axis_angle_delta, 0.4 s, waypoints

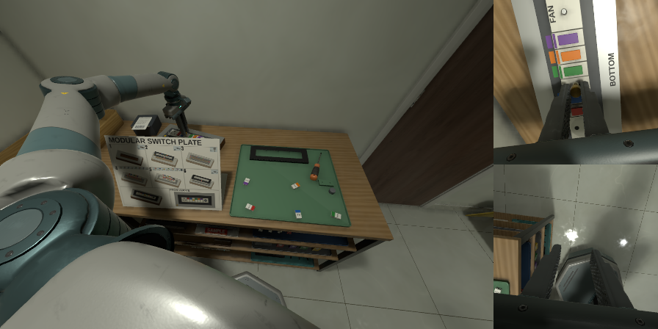R 405 -497 241, 0 0 -100, -94 -35 0, 44. L 609 652 91, 0 0 -100, -99 -12 0, 16. Base. Head 27 50. Camera 123 35 668, 57 29 -77, 45 -89 0

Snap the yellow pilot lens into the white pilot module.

right position: 0.0 0.0 0.0
left position: 0.0 -0.2 -0.2; rotation: 0.98 0.20 0.05 0.1; gripper: 0.0
base: 0.0 0.0 0.0
